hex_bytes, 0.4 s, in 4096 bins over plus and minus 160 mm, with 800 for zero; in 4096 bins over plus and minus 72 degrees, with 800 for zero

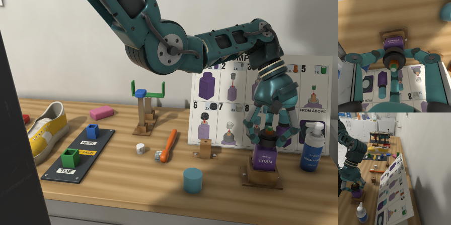R 242 354 593, 0 100 1, -67 0 74, 43, tips 0 -31 152, 26 15 152, -25 14 151. Base. Camera 482, 0 44 90, 100 1 0

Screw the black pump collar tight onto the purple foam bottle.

8027FA7FC8077F9C70CE980077482E8AF85D85375F84F853800800800
